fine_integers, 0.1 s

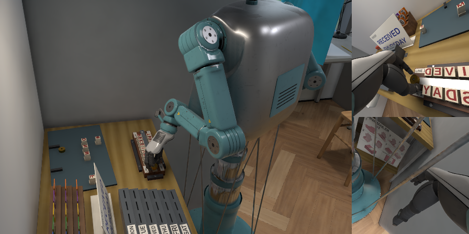R 161 -151 -5, -11 -10 -99, 76 63 -15, 96, tips 15 -12 123, 21 106 124, 4 106 125. L 126 317 48, 0 0 -100, 19 -98 0, 19, tips 15 -23 124, 15 -71 125, 6 -43 72. Base. Camera -578 987 869, 57 -63 -53, -71 -70 7
16092,-15071,-490,-13043,-27836,2111,9600,1503,-1202,12307,2122,10565,12425,404,10634,12532,12598,31676,4774,31267,2985,-45,1867,1525,-2345,12406,1526,-7107,12506,633,-4317,7205,0,0,0

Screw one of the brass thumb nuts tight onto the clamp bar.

16084,-15074,-489,-13041,-27837,2111,9600,1500,-1198,12309,2123,10560,12426,403,10630,12534,12623,31710,4761,31301,2872,-39,1711,1524,-2544,12406,1526,-6906,12505,614,-4310,7429,7,-5,-4
